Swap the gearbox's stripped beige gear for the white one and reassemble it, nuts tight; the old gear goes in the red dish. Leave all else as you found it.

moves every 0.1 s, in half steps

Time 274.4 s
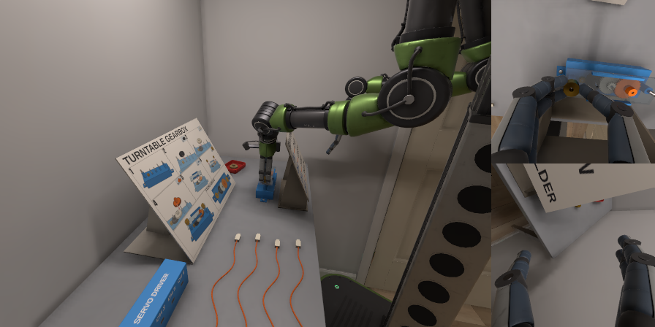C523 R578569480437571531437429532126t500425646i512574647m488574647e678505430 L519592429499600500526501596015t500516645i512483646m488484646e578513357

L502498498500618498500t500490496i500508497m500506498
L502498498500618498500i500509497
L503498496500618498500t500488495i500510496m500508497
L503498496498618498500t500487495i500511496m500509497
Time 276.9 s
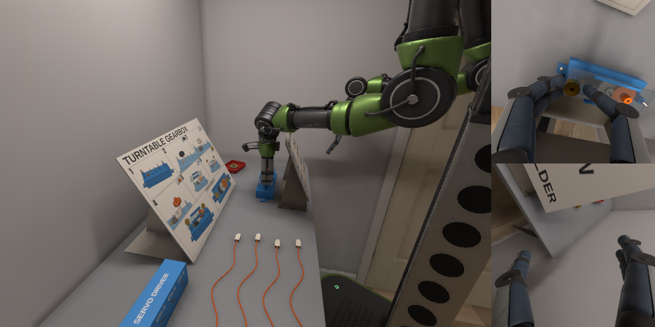C523 R578569480437571531437429532126t500425646i512574647m488574647e678505430 L519592429501600499491501600028t500523645i512478647m488478647e580513355

L500498500504442503500
L500498502
hold
hold
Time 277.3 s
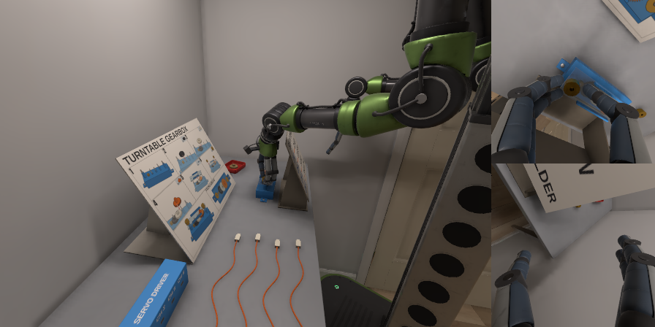C523 R578569479437571531437429531126t500425646i512574647m488574647e678505430 L519592429500600500467500594028t500523645i512478647m488478647e581512352

hold
Lt500493500i500505500m500505500
Lt500491500
Lt500496500i500505500m500505500
Lt500496500i500505500m500505500
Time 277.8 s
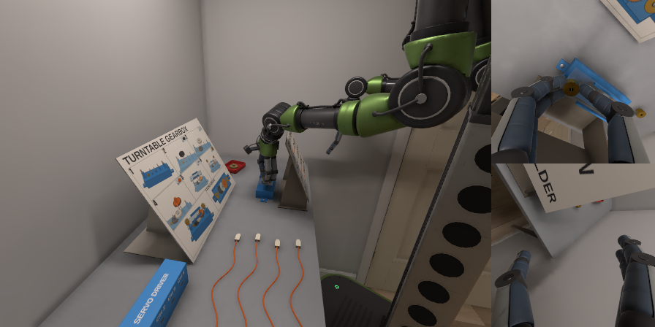C523 R578569479437571531437429531126t500425646i512574647m488574647e678505430 L519591429500600500467500594018t500517645i512482647m488482647e581512352

Lt500499500i500501500m500501500
Lt500494498i500504498m500504498
Lt500489496i500508497m500508497
Lt500485494i500511496m500511496
L502500498498520500500t500486494
L502500498498554500500t500486494i500511496
L502500498500588500500
